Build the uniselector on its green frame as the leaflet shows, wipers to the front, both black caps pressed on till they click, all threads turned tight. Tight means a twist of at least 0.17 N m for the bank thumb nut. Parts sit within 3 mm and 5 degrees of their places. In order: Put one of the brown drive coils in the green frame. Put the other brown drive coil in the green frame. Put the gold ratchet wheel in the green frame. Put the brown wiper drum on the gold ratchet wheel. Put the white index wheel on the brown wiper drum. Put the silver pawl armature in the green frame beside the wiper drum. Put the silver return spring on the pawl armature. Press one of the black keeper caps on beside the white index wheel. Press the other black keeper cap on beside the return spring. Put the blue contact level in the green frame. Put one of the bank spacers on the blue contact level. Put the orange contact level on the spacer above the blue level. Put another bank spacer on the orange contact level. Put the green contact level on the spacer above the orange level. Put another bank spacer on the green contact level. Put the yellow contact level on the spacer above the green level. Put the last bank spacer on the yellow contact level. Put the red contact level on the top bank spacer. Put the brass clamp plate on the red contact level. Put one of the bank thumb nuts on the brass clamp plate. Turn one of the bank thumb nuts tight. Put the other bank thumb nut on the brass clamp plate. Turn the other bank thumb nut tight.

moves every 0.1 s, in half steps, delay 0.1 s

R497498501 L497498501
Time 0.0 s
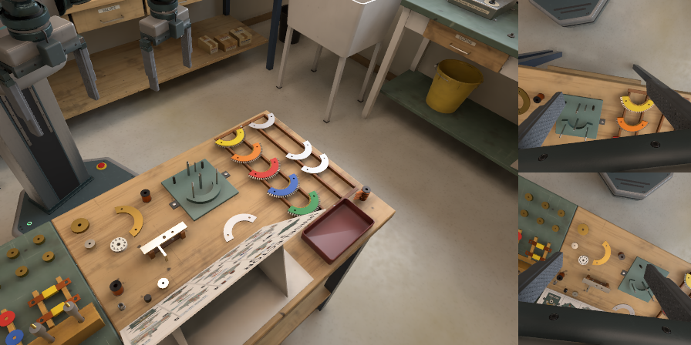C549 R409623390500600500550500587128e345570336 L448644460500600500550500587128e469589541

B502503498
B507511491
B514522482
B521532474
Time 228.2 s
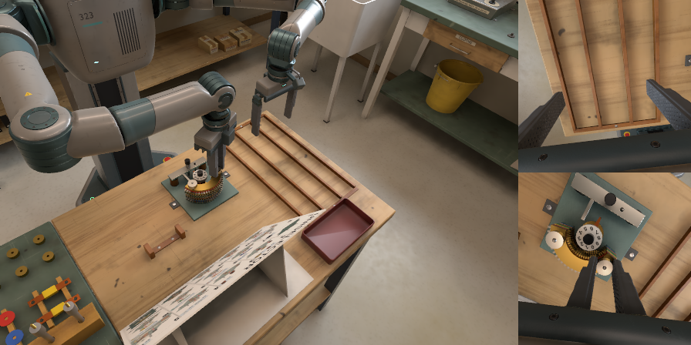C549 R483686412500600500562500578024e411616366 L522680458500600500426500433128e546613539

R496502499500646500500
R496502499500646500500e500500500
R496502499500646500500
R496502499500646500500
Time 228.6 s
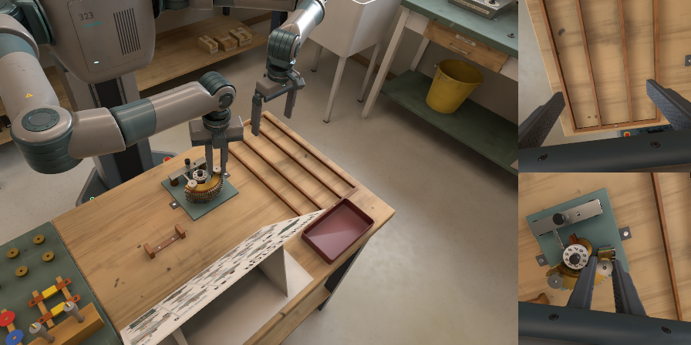C549 R483686412500600500600500506024e411616367 L522680458500600500426500433128e546613539

R496502499500644500500
R496502499500644500500
R496502499501646498500
R496502499500646500500
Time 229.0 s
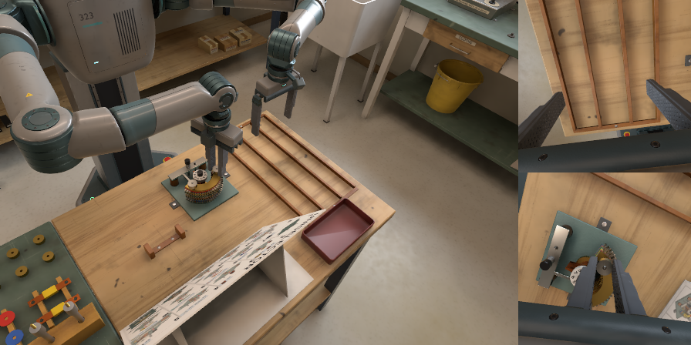C549 R483686412500600500572500430024e411617367 L522680458500600500426500433128e546613539

R496502499500646500500
R496502499500646500500
R496502499500646500500
R496504499500646500500
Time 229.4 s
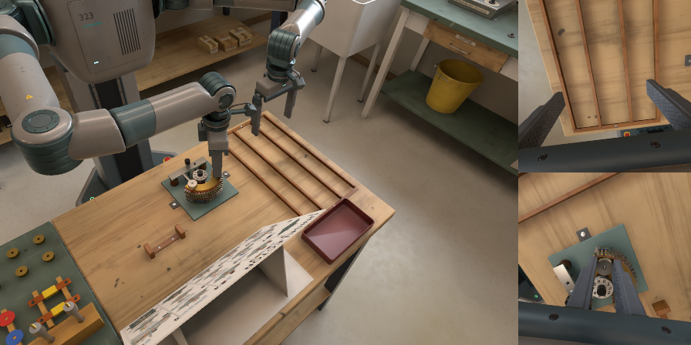C549 R483686412500600500496500400024e411618366 L522680458500600500426500433128e546613539

R496504499500644500500
R496504499500644500500
R496504499500646500500
R496504499500646500500
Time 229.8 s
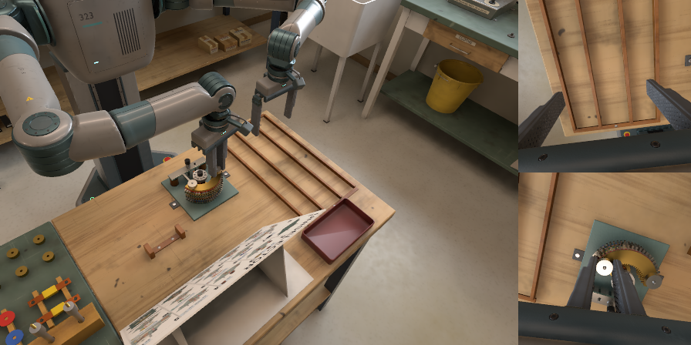C549 R483686412500600500423500436024e411619367 L522680458500600500426500433128e546613539

R496504499500646500500
R496504499500646500500
R496504499500646500500
R496504499500638500500
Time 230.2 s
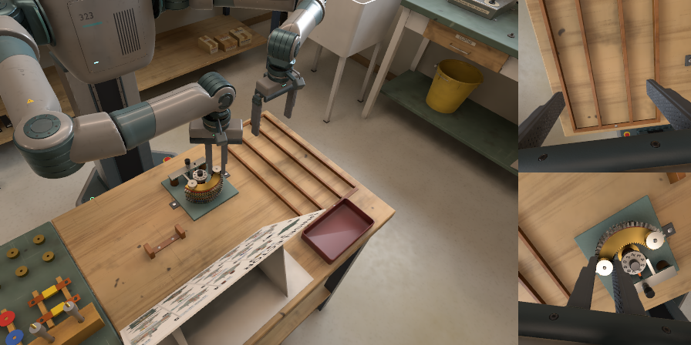C549 R483686412500600500401500514024e411621367 L522680458500600500426500433128e546613539

R496504499500598500500
R496504499500554500500
hold
hold
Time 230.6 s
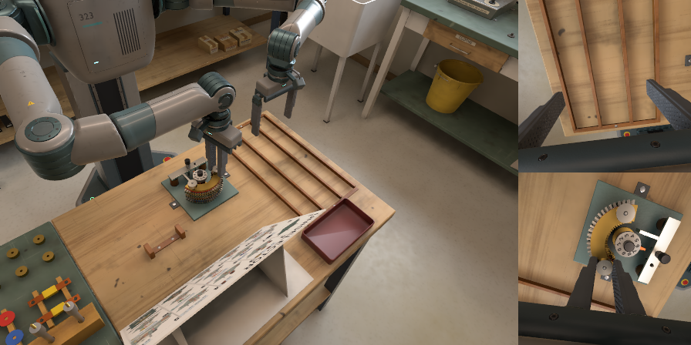C549 R483686412500600500422500562024e411622367 L522680458500600500426500433128e546613539

hold
hold
R498498499
hold
hold
hold
R497498501500500500500
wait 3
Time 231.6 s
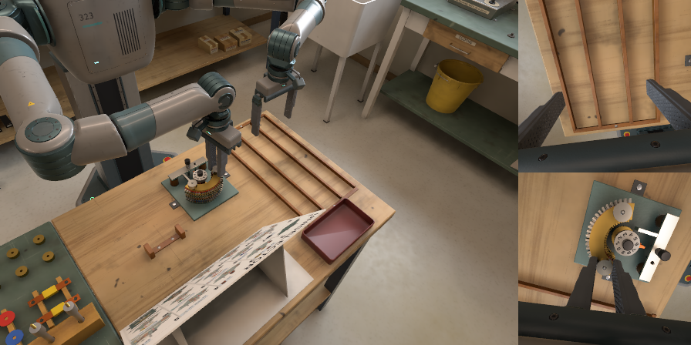C549 R483686412500600500423500564024e411622367 L522680458500600500426500433128e546613539

R498500499500456500511
R496502499500410500500
R496502499500374500500
R496500500500362500500
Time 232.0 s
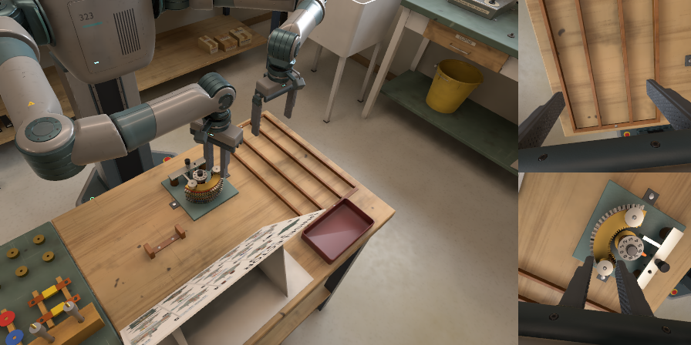C549 R483686412500600500404500529035e411621367 L522680458500600500426500433128e546613539

R497496501500358500500
R497496501500356500500
R497496501500356500500
R497498501500356500500
